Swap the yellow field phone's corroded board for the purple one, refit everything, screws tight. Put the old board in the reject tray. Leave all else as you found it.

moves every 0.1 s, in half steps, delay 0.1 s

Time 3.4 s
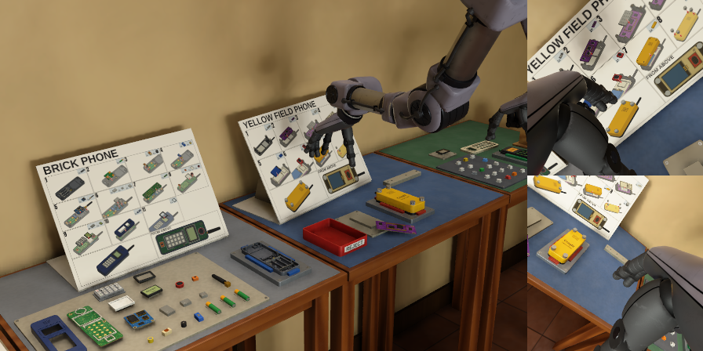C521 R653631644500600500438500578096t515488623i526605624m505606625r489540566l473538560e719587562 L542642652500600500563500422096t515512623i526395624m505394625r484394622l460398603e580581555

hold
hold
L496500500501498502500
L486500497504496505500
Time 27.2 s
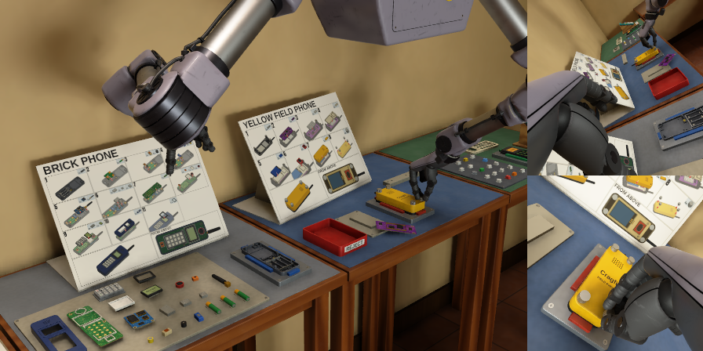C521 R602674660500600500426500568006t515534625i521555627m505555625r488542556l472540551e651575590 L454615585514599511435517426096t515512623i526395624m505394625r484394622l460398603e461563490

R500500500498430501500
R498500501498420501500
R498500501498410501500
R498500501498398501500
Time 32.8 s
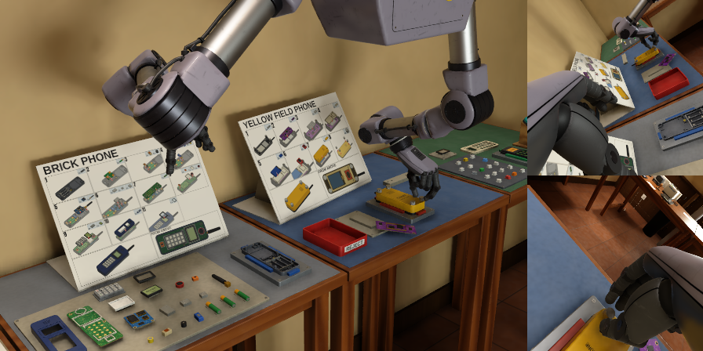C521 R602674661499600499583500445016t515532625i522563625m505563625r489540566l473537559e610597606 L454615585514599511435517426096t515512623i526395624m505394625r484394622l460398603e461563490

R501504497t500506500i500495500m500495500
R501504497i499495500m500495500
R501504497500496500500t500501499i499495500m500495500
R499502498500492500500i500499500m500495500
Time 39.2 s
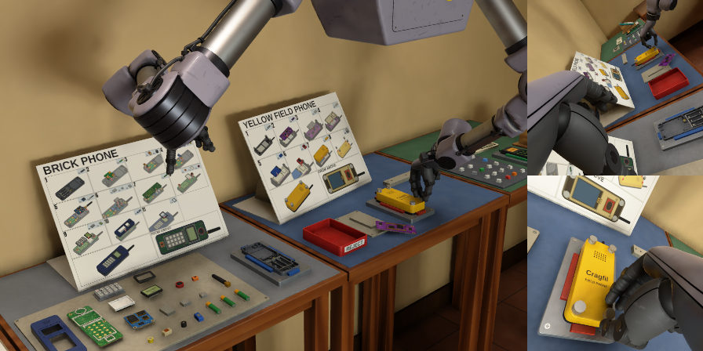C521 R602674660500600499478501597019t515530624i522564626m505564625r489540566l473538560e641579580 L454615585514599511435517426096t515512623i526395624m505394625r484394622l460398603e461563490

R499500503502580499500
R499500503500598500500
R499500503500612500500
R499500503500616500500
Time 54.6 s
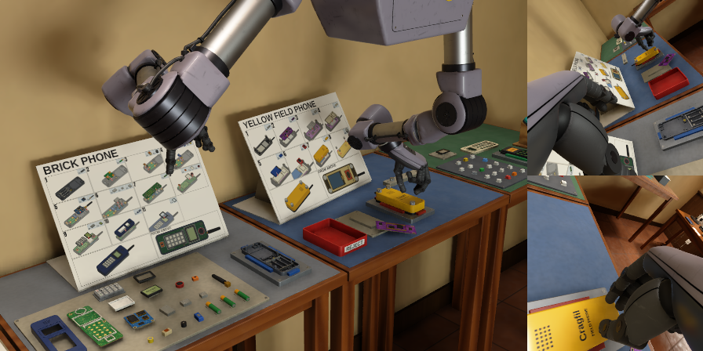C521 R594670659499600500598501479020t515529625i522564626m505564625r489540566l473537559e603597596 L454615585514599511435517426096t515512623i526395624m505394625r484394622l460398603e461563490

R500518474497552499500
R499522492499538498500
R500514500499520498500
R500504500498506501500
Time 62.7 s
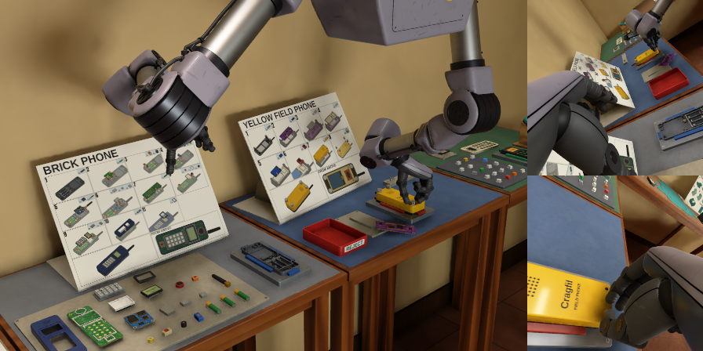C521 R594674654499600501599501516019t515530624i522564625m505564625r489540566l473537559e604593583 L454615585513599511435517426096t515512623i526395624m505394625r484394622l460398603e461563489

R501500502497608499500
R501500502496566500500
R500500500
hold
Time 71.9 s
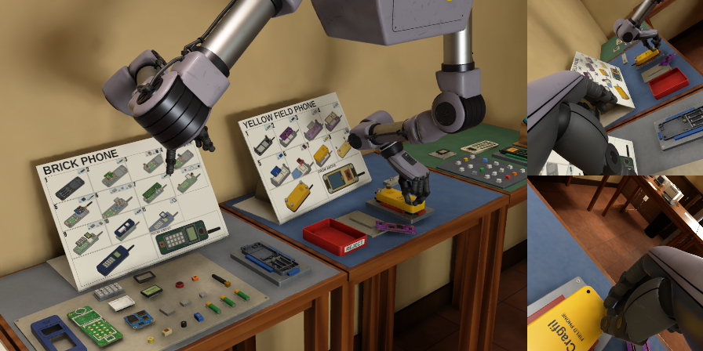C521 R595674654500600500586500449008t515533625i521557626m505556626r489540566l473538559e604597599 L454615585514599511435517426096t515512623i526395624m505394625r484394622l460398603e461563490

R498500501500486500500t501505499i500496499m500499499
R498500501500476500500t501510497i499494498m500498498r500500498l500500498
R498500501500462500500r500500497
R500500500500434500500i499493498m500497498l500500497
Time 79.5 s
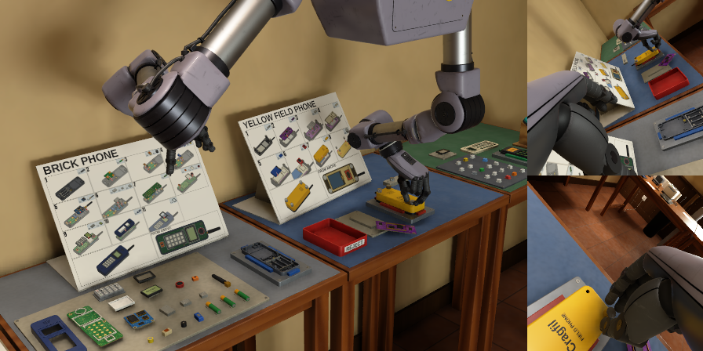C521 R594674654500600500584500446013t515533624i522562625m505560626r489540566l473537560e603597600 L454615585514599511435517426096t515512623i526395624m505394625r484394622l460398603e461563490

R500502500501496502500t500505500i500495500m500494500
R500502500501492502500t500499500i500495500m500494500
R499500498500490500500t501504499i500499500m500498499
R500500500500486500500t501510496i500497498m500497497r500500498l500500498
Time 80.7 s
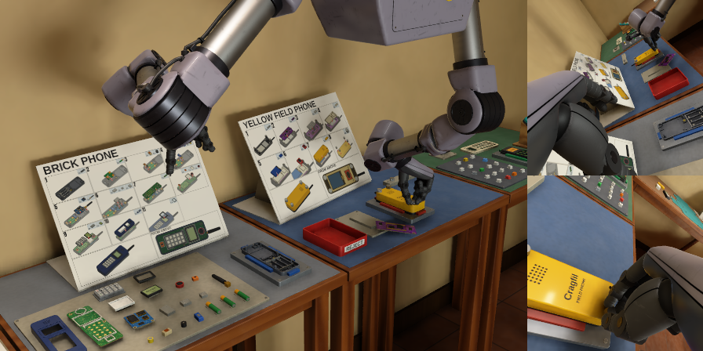C521 R594674654500600499587501549005t515536624i521558626m505555625r489540559l473537554e607592579 L454615585514599511435517426096t515512623i526395624m505394625r484394622l460398603e461563490

R499498503501390502500
R499498503502388504500
R497500503502390504500r500501499l500501498
R497498503502392504500
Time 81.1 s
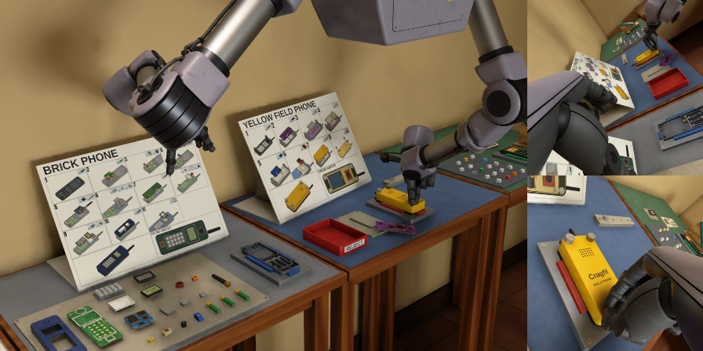C521 R594675654501600499511501599005t515536624i521558625m505555625r488541557l473538552e626583571 L454615585514598511435517426096t515512623i526395624m505394625r484394622l460398603e461563490

R497498503502412504500
R497498503501428502500t500514496r500501499l500501499
R497498503501438502500
R498498505499438503500
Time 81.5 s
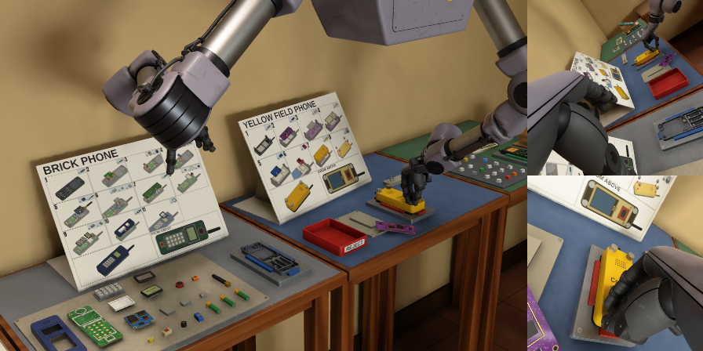C521 R594674654501600500460500592005t515536624i521557625m505555625r488542556l472539551e635580574 L454615585514598511435517426096t515512623i526395624m505394625r484394622l460398603e461563490

R498498505499436503500
R497498503500434500500
R496498502500432500500
R494498502498424501500
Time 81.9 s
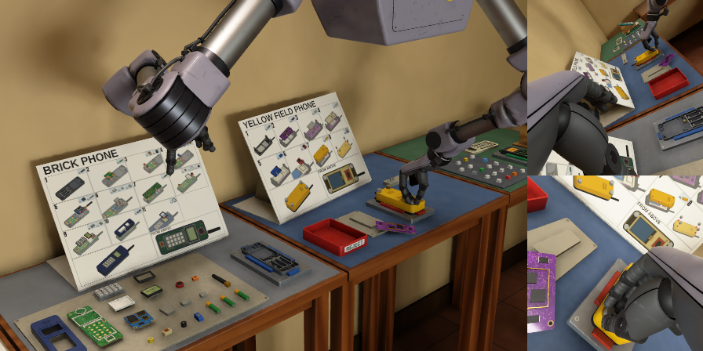C521 R595674654501600501422500563005t515536624i521557625m505555625r488543556l472540551e645578582 L454615585514598511435517426096t515512623i526395624m505394625r484394622l460398603e461563490

R496498502496410502500
R496498502497400503500
R496498502497392503500
R496498502496390502500
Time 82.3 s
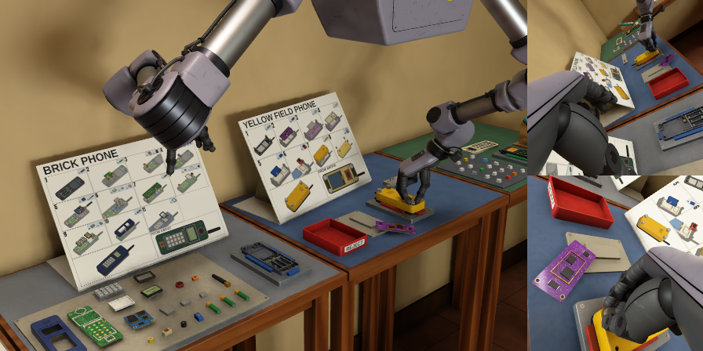C521 R595674654500600501401501488005t514536624i521557625m505555625r488543556l472540551e653577605 L454615585514598511435517426096t515512623i526395624m505394625r484394622l460398603e461563490

R496498500496390502500
R496498500498388501500
R498500501497390499500
R498500501497390499500
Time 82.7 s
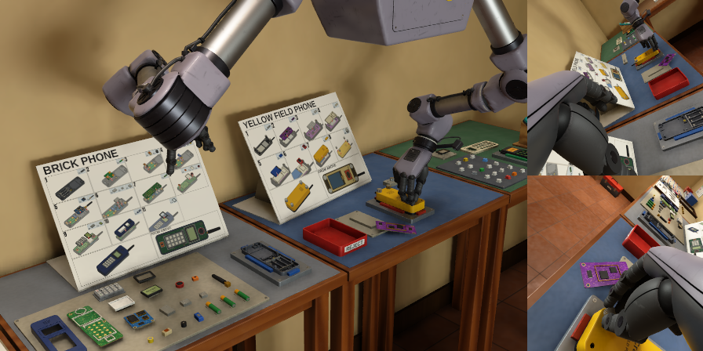C521 R595674654499600502434501425005t514536624i521557625m505555625r488543556l472540551e644583613 L454615585513599511435517426096t515512623i526395624m505394625r484394622l460398603e461563490

R497498499497390499500
R497500499498390496500
R497500499498392496500
R497496499498422496500
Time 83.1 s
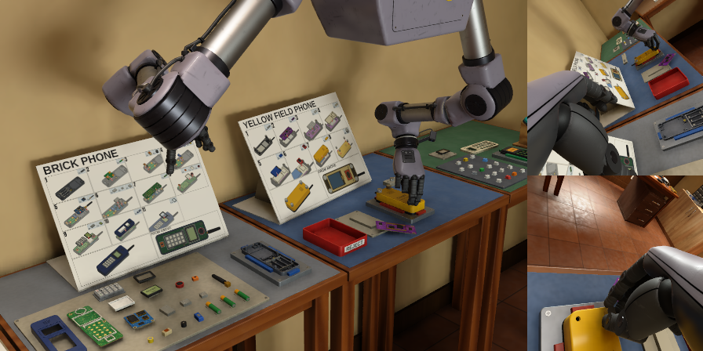C521 R594674654498600501510501401005t514536624i521558625m505555625r488543556l472540551e623593614 L454615585513599511435517426096t515512623i526395624m505394625r484394622l460398603e461563490

R497492499498466496500
hold
Rt502514495i499493497m500495498
hold
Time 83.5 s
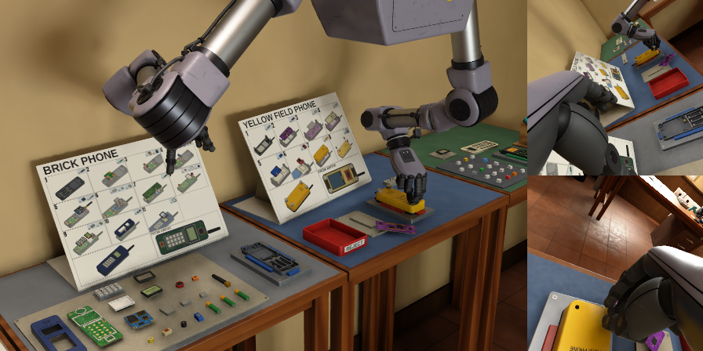C521 R594674654499600500535501406005t514536624i521558626m505555625r488543556l472540551e614596610 L454615585514599511435517426096t515512623i526395624m505394625r484394622l460398603e461563490

hold
hold
R501486502500504500500
R501476508500516500500
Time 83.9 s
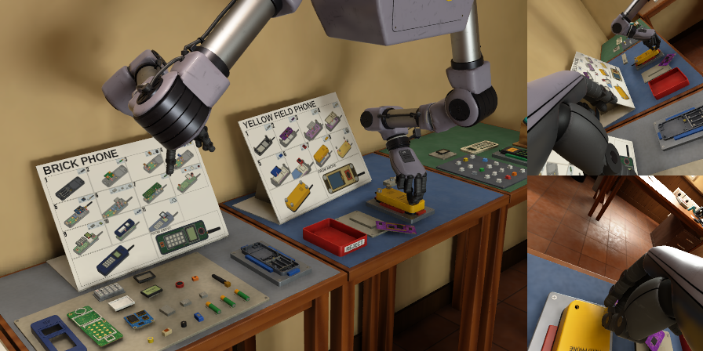C521 R594672654500600500534500406005t515537624i521558625m505556625r488543556l472540551e615596610 L454615585514599511435517426096t515512623i526395624m505394625r484394622l460398603e461563490

R505484533500548500500
R506496556498584501500
R506498571498604501500
R505500572498612501500
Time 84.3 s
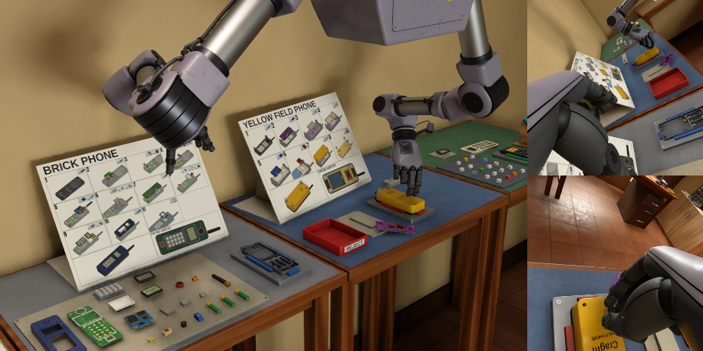C521 R595671662500600500491500400005t515537624i521558625m505556625r488543556l472540551e623593619 L454615585514598511435517426096t515512623i526395624m505394625r484394622l460398603e461563489

R505500572501616502500
R507500573501616502500
R507502573501616502500
R505502574501616502500
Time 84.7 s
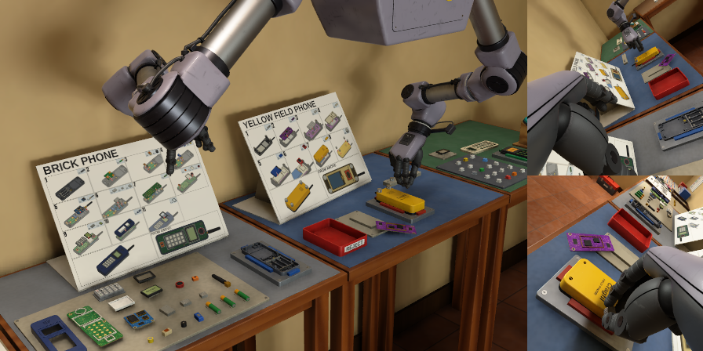C521 R596671680501600500413500451005t515537624i521558625m505556625r488543556l472540551e642581632 L454615585514598511435517426096t515512623i526395624m505394625r484394622l460398603e461563489

R505502574501616502500
R506502571503612501500
R506502569503608501500t501512496
R505502563503600501500
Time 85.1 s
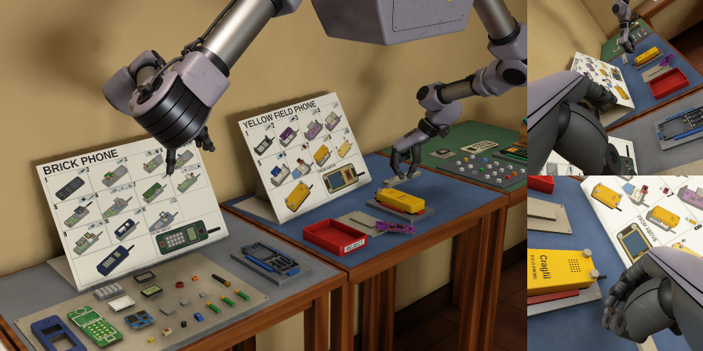C521 R598671695500600499405501532005t515537624i521558625m505556625r488543556l472540551e647578628 L454615585514598511435517426096t515512623i526395624m505394625r484394622l460398603e461563490

R504500559503592501500
R502500556503588501500
R502500556502588499500
R501502554504586498500
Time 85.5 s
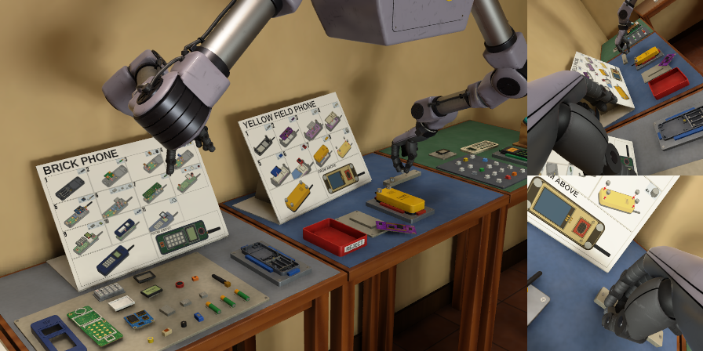C521 R598671706499600498439501579005t515537624i521558625m505556625r488543556l472540551e643583623 L454615585514599511435517426096t515512623i526395624m505394625r484394622l460398603e461563490

R502502556504586498500
R501508554502586499500
R501520548502574499500
R500528537501556497500
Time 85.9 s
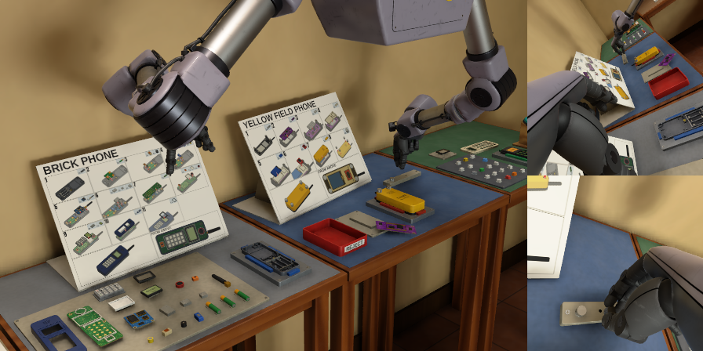C521 R599673719498600499503501600005t515537624i521558625m505556625r488543556l472540551e625591625 L454615585513599511435517426096t515512623i526395624m505394625r484394622l460398603e461563489

R502524519501530497500
R500516504
hold
hold
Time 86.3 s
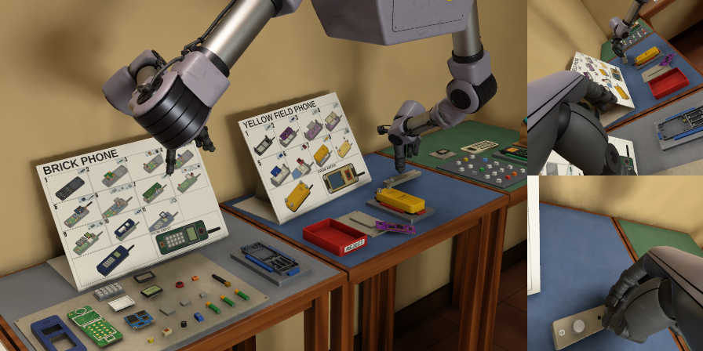C521 R599677721499600499516501599005t515537624i521558625m505556625r488543556l472540551e619593628 L454615585514599511435517426096t515512623i526395624m505394625r484394622l460398603e461563490

hold
hold
R500502500
R500506500
R499508498
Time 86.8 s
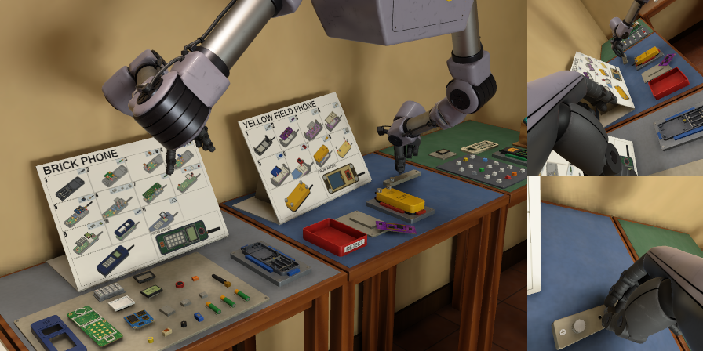C521 R599678721499600500516501599005t515537624i521558625m505556625r488543556l472540551e619593628 L454615585514599511435517426096t515512623i526395624m505394625r484394622l460398603e461563490

R497510499
R497510499
R498510501
R500510500
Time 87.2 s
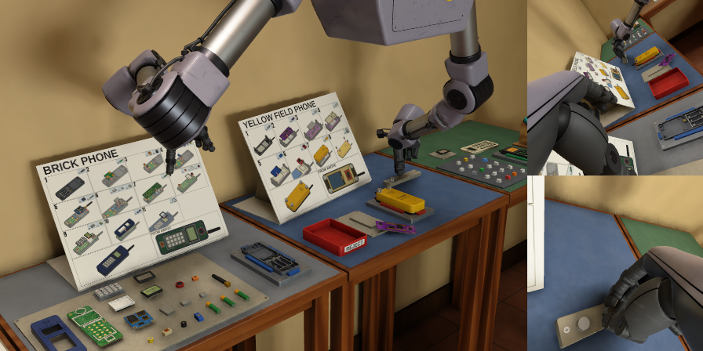C521 R599680721499600499516501599005t515537624i521558625m505556625r488543556l472540551e617593628 L454615585514599511435517426096t515512623i526395624m505394625r484394622l460398603e461563490

R500510500
R500510500
hold
hold
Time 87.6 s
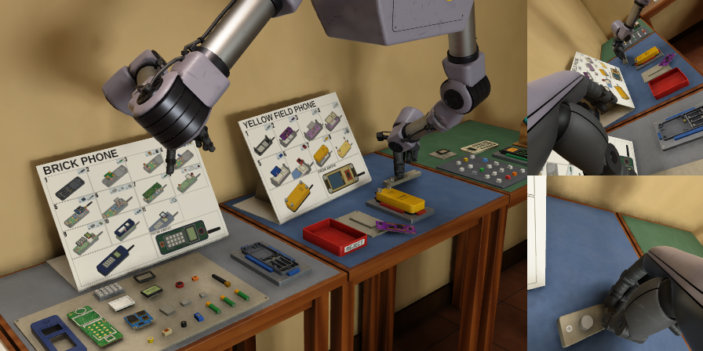C521 R599682721499600500516501599005t515537624i521558625m505556625r488543556l472540551e616593629 L454615585514599511435517426096t515512623i526395624m505394625r484394622l460398603e461563490

hold
Rt501508498i500494498m500496498
Rt500502500i500499500m500499500
Rt500499500i500501500m500501500
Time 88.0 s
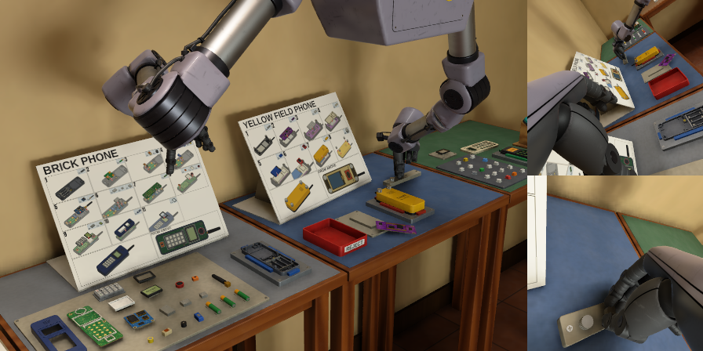C521 R599682721499600500516501599006t515536624i521558625m505556625r488543556l472540551e616593629 L454615585514598511435517426096t515512623i526395624m505394625r484394622l460398603e461563490

hold
Ri500501500m500501500
Rt500499500i500501500m500501500
Rt500497500i500504500m500504500
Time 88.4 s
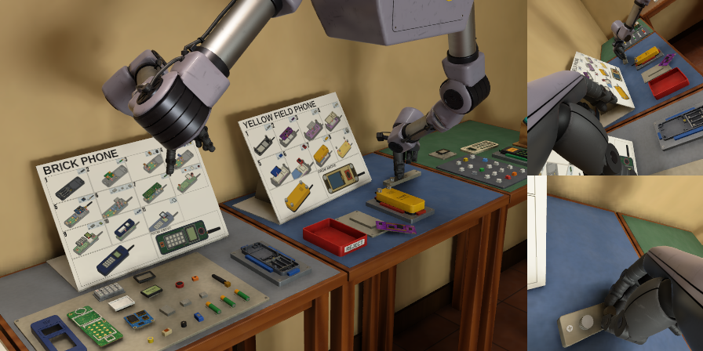C521 R599682721499600500516501599009t515535624i522561626m505558626r488543556l472540551e616593629 L454615585514599511435517426096t515512623i526395624m505394625r484394622l460398603e461563490

Rt500494499i501506499m500508499r500499504l500499503
Rt500495500i500505500r500499505l501498505
Rt500497500i500501500m500504500r500499505l501498506
R500492500502502499500r500499505l500499505
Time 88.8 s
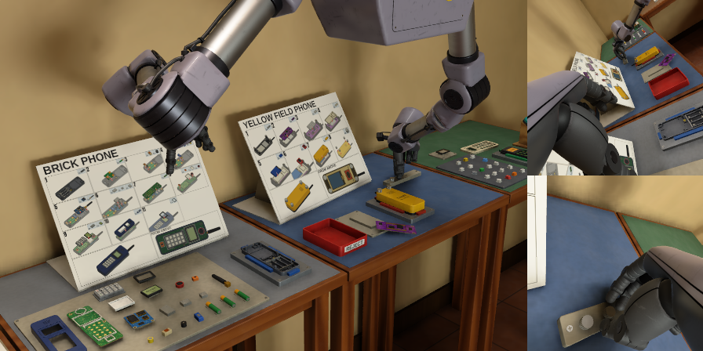C521 R599682721499600500516501599021t515530624i522566625m505565625r488542560l473538554e616593629 L454615585514599511435517426096t515512623i526395624m505394625r484394622l460398603e461563490

R499464498502504499500m500499500r500499505l500500504
R494444485500516500500m500499500r500499504
R477448457498548501500
R462466431498580501500
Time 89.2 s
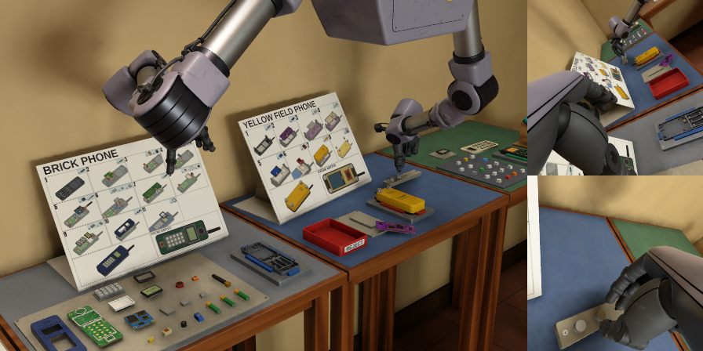C521 R597672717499600500533500594020t515529624i522564625m505564625r489540565l473538559e618594623 L454615585514598511435517426096t515512623i526395624m505394625r484394622l460398603e461563490

R453484416499598498500r500500501
R452494414499604498500
R449500411500606500500
R449502411497606499500
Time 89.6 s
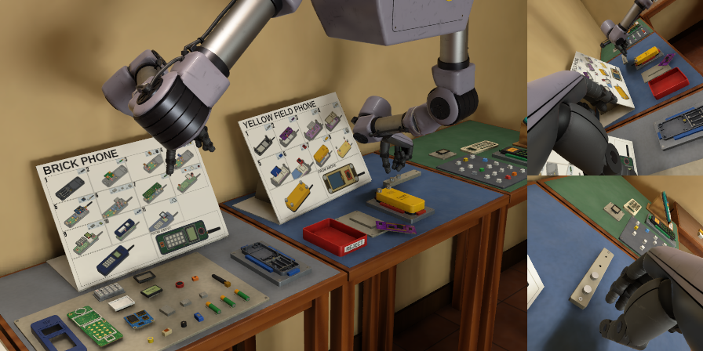C521 R588670701499600501584501554020t515529624i522564625m505564625r489540566l473538559e605597617 L454615585513599511435517426096t515512623i526395624m505394625r484394622l460398603e461563490

R452500412497606499500
R451500416497604499500
R461506430497592499500
R472512449497578499500
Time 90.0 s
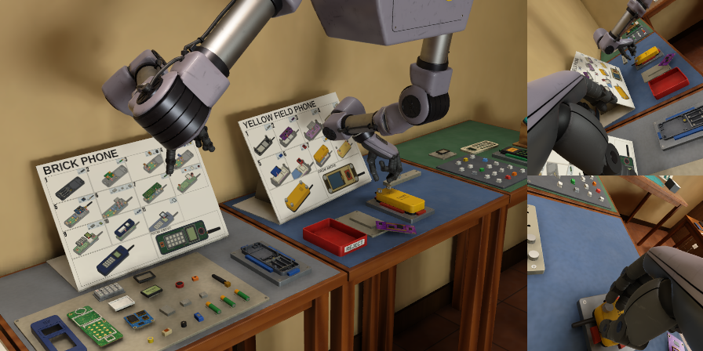C521 R577670681499600501597501474020t515529624i522564625m505564625r489540566l473538559e587597618 L454615585513599511435517426096t515512623i526395624m505394625r484394622l460398603e461563489

R485518476497562499500
R495520493497544499500
R500512500498524501500
hold
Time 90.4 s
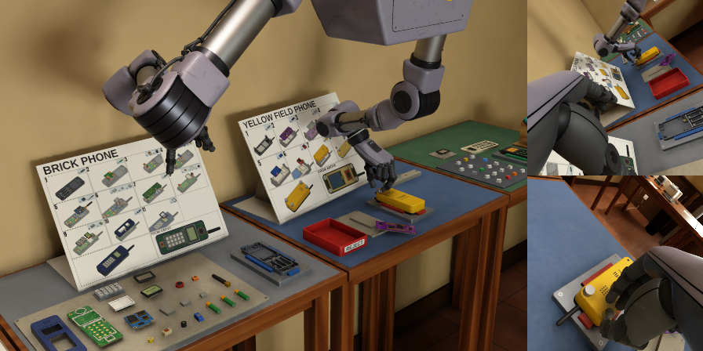C521 R576673678500600500582500443020t515529624i522564625m505564625r489540566l473538559e585596624 L454615585514598511435517426096t515512623i526395624m505394625r484394622l460398603e461563490

hold
hold
R502502499t500502500i500498500m500498500
R502504499t500505500i500495500m500495500
R502506499
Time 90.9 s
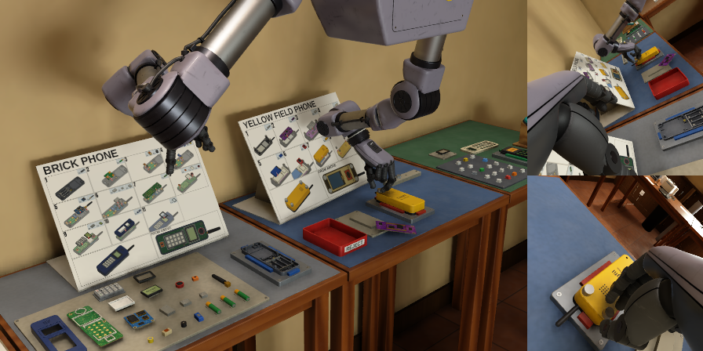C521 R576674677500600500582500443018t515530624i522563625m505563625r489540566l473538559e585596624 L454615585514599511435517426096t515512623i526395624m505394625r484394622l460398603e461563490

R502504499t500505500i500495500m500495500
R502502499500496500500t500504500i500495500m500495500
R500502500500492500500t501500500i500495500m500495500
R500502500500488500500i500498500m500495500
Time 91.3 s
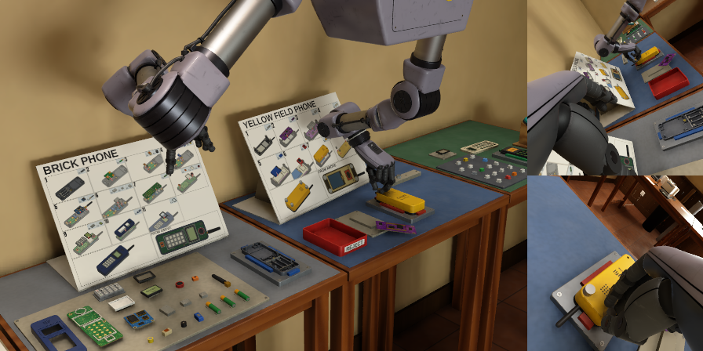C521 R576675677500600500583500445008t514534625i521558626m505557626r489540566l473538559e585596623 L454615585514599511435517426096t515512623i526395624m505394625r484394622l460398603e461563490

R500500500500486500500t501506498i500497499m500498499r500500499
R498500501500478500500t501513496i500496498m500498498r500500497l500500498
R498500501500462500500t501518494i500494497m500496496
R500500500500432500500t501516495i499493497m500495497r500500497l500500497
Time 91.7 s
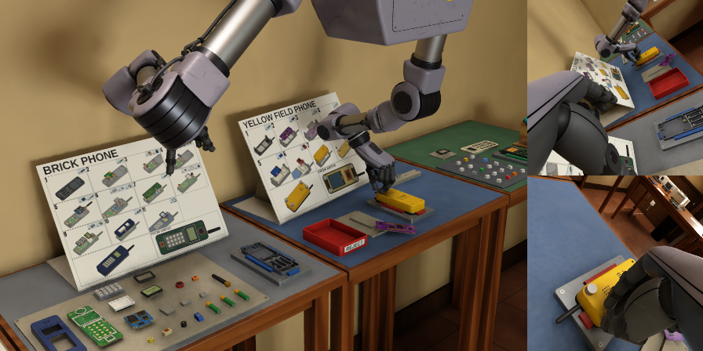C521 R576675678500600500589500454007t515535624i521557626m505556625r489540565l473538559e585596622 L454615585514598511435517426096t515512623i526395624m505394625r484394622l460398603e461563490

R502500499502406499500t500513496m500494497r500500497
R502500499503394501500l500500498
R500500500502388499500r500500497l500500498
R501500502502390499500
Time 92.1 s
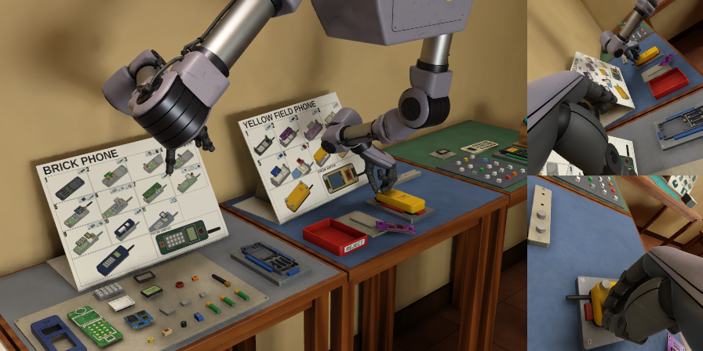C521 R576675678499600499597501526006t515536624i521557625m505556625r489540561l473538555e590597603 L454615585514599511435517426096t515512623i526395624m505394625r484394622l460398603e461563490

R501500502502388499500r500501497l500501498
R501498502503388501500
R501498502501388502500t501514495r500501498l500501498
R501500502501388502500
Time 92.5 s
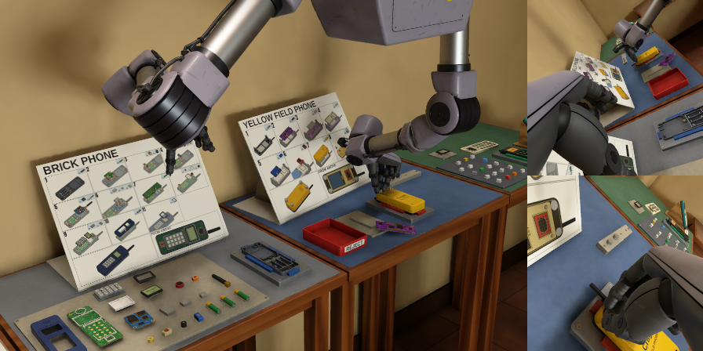C521 R576675677500600499546501589005t515536624i521556625m505556625r488541558l473539553e606595590 L454615585514598511435517426096t515512623i526395624m505394625r484394622l460398603e461563490

R501498502501392502500r500501498l500501498
R501498502502400504500
R502498504502412504500
R502498504501416502500
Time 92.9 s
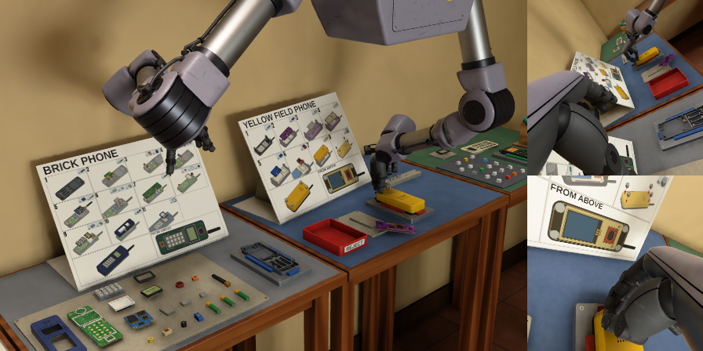C521 R576675677500600499470501595005t515536624i521556625m505556625r488542556l472540551e620592591 L454615585514598511435517426096t515512623i526395624m505394625r484394622l460398603e461563490

R502498504501418502500
R500498504501416502500
R499498503500408500500
R499498503498398501500
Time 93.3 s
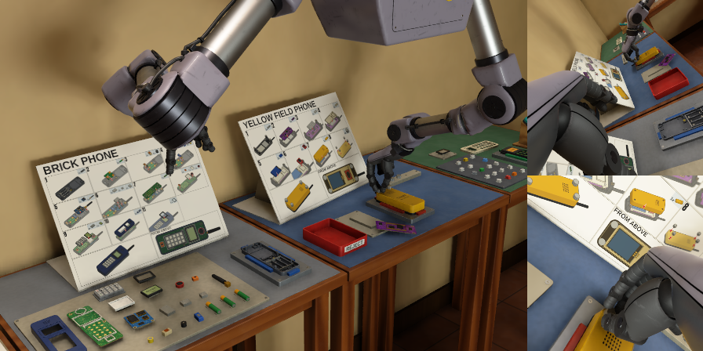C521 R576675677501600500420501560005t515536624i521556625m505556625r488542556l472540551e632590603 L454615585514598511435517426096t515512623i526395624m505394625r484394622l460398603e461563490

R497498503499394503500
R497498503499388503500
R497498503499386503500
R497498503496388502500
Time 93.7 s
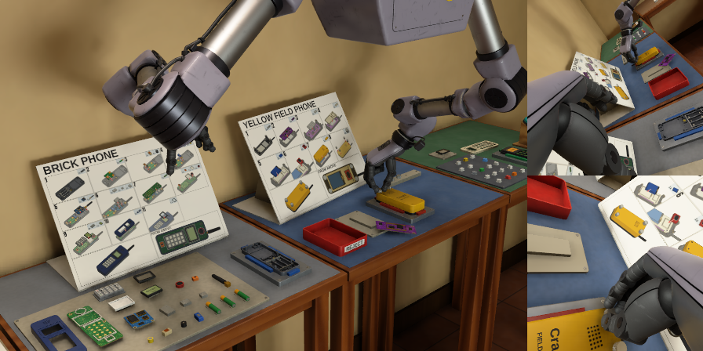C521 R576675677501600501401501483005t515536624i521556625m505556625r488542556l472540551e631589622 L454615585514598511435517426096t515512623i526395624m505394625r484394622l460398603e461563490

R497498503496392502500
R496498502498388501500t499514496m500495498r500501500l500501500
R496498502499388498500
R496498502499388498500
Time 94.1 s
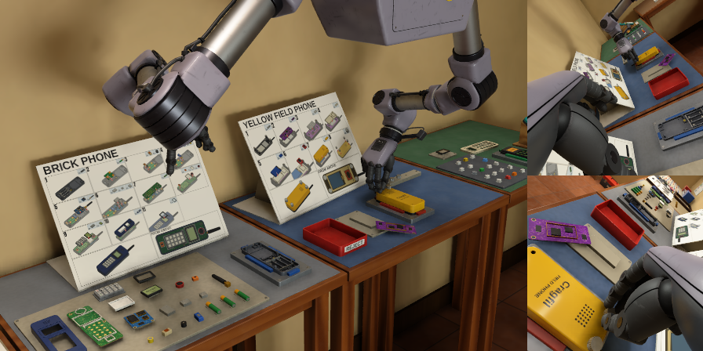C521 R576675677499600501446501416005t515536624i521557625m505556625r488543556l472540551e612593633 L454615585513599511435517426096t515512623i526395624m505394625r484394622l460398603e461563490

R496500500497390499500
R497500499497390499500
R497500499499418498500
R497500499498460496500
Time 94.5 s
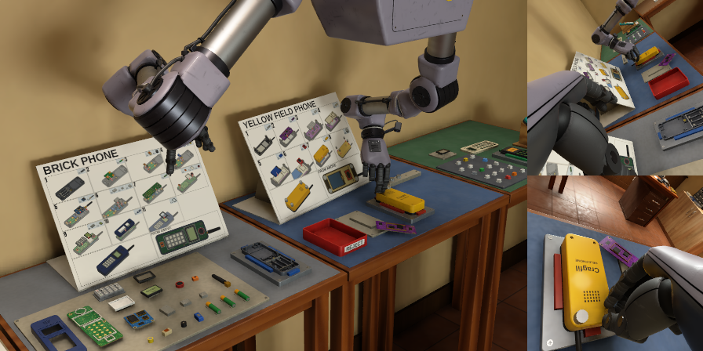C521 R576675677498600500522501403005t514536624i521557625m505557625r488543556l472541551e594594633 L454615585513599511435517426096t515512623i526395624m505394625r484394622l460398603e461563490

hold
hold
R499500498500500500500t500512495
R499500498500504500500t500506498i500497499m500497499
